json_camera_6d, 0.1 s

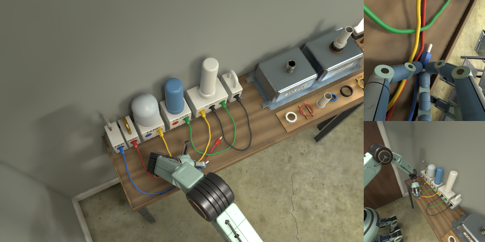R 72 192 1422, 63 16 76, 50 66 -55, 6, tips 0 -12 144, 9 5 143, -9 6 143. Base. Camera 1414, -1 -36 -93
{"arm": {"position": [0.072, 0.192, 1.422], "rotation": [0.595, -0.730, -0.336, 0.503, 0.664, -0.554], "gripper": 0.006, "thumb": [0.000, -0.012, 0.144], "index": [0.009, 0.005, 0.143], "middle": [-0.009, 0.006, 0.143]}, "base": [0.000, 0.000, 0.000]}

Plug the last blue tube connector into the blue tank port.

{"arm": {"position": [0.072, 0.192, 1.422], "rotation": [0.595, -0.730, -0.336, 0.502, 0.664, -0.554], "gripper": 0.015, "thumb": [0.000, -0.016, 0.147], "index": [0.015, 0.008, 0.147], "middle": [-0.014, 0.008, 0.147]}, "base": [0.000, 0.000, 0.000]}
